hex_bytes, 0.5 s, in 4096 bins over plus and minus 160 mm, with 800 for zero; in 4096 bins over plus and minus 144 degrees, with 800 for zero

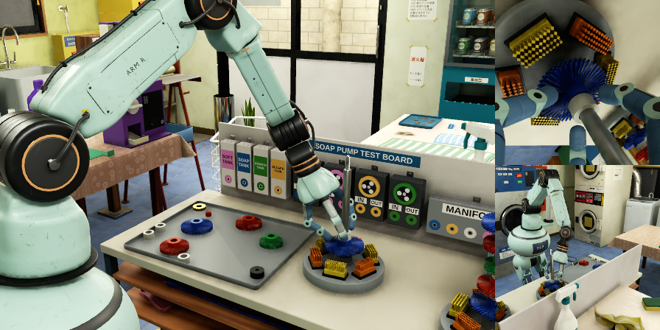R 192 508 1011, 44 88 -20, 79 -48 -38, 46, tips 0 -30 146, 27 16 146, -27 16 146. Base. Camera 1359, -1 33 95, 100 2 0

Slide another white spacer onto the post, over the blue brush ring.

8007F27D5800800800A988007E9807800800800800800800800800800
